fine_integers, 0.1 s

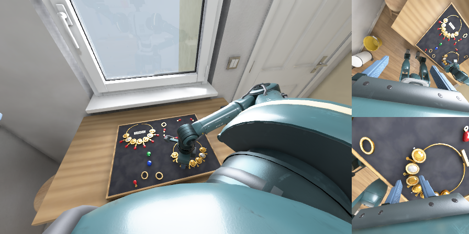R 269 -249 856, 1 -1 -100, 62 -78 1, 46. L 388 150 1277, 0 0 -100, 0 -100 0, 110. Base. Head -39 44. Camera 93 -52 1403, 56 -46 -69, -63 -77 0
26910,-24921,85643,29586,10325,118,4554,38841,15010,127659,-31415,-20,-26,11000,0,0,0,-6875,7670

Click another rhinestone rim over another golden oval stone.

28760,-20620,86643,28690,12617,127,4554,38868,15030,127626,-31415,-21,-20,11000,19,5,3,-6851,7663
